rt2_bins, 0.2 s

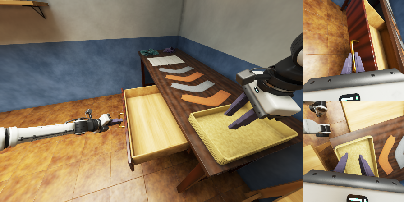R 384 -293 989, 17 -3 -98, 97 -17 18, 44. L 587 222 707, 61 -47 -64, 20 -69 70, 12. Base. Head 0 42. Camera 152 1 1287, 75 0 -67, 0 -100 0

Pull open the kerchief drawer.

0 128 128 128 128 128 128 168 132 113 128 127 128 127 255 128 128 128 128 128
